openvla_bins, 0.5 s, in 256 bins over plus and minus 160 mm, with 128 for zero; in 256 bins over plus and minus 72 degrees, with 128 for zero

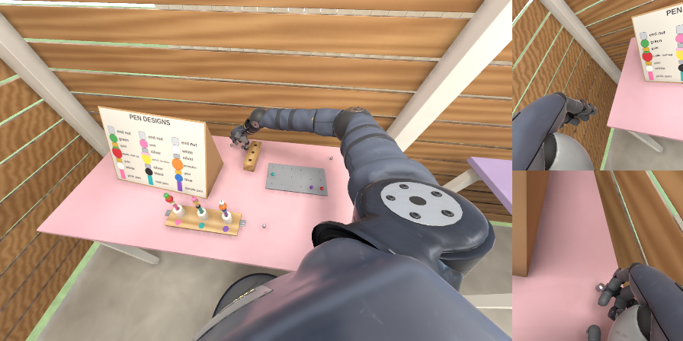R -77 -114 819, 0 63 78, -77 -50 40, 13, tips 18 27 107, 17 67 108, 6 43 74, -10 40 66, -21 39 59. L -514 71 176, 0 62 79, 56 65 -51, 96, tips 15 12 123, 21 -106 124, 4 -106 125, -13 -107 122, -28 -104 102. Base. Head -34 52. Camera 625, 0 -62 -79

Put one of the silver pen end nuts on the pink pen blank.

94 99 165 128 138 141 36 128 128 128 128 128 128 128 128 128 128 128 128 128 128 128 128 128 128 128 128 128 255 128 128 128 128 128 128 128 128 128 128 128 128 128 128 128 128 128 128 128 128
